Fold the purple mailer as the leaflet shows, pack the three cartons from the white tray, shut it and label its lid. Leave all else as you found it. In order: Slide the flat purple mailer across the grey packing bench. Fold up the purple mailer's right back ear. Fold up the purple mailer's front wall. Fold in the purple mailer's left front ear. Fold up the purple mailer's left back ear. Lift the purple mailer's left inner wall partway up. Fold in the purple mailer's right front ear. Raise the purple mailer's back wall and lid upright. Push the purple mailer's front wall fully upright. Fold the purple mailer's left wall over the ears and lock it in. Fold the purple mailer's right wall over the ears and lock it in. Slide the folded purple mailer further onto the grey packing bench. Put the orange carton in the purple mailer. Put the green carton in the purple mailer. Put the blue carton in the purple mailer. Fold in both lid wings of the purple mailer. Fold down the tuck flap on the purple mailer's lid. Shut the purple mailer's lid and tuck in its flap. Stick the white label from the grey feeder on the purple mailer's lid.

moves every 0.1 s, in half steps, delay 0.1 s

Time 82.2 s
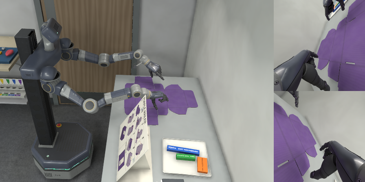C536 R554780591550586490578460548054t515499624i516593625m506543575r490540566l478539560e435764566 L552780674545589507432529568072t515512623i515395624m506457575r490460566l479461559e442764711

R524540476501510486500t500502500i499500500m500500499r500501500l501500500 L529536515496488484500
R511536487501506492500r500500501 L515538509497492490500
R503530494m500500501l500500501 L504530504
R494522499 L494524501
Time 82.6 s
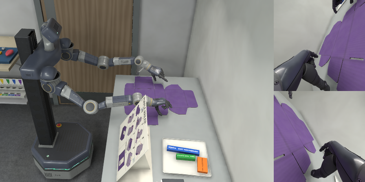C536 R559788586557582488577452542049t515503625i515591625m506543574r490540566l479539560e434769569 L558788677553584508430538561072t515512623i515395624m506457575r490460566l479461559e440769709

R474512504 L474512502
R455510504498498500500t501498500e471532467 L455506504502502500500
R449508507496496502500 L451506505
R449508511496494504500t503494499 L453506508502502502500t503502500
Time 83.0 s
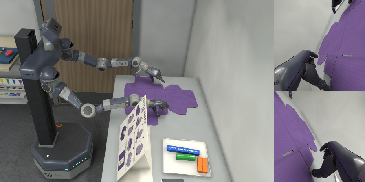C536 R553790586558581488576452543046t512507625i515592625m506543574r490540566l479539560e431774565 L552790678554584509431538562069t512510624i515395624m506457575r490460566l479461559e437775712

R442508517493490505500t504492499 L447506511504504502500t504504499
R432508522493488507500t505490499 L437506512504504502500t505505499
R421508525491488509500t506490500 L428506515504506504500t505506498e465536533
R415508526491488509500t507490500 L422508517506506505500t506506498e463536535
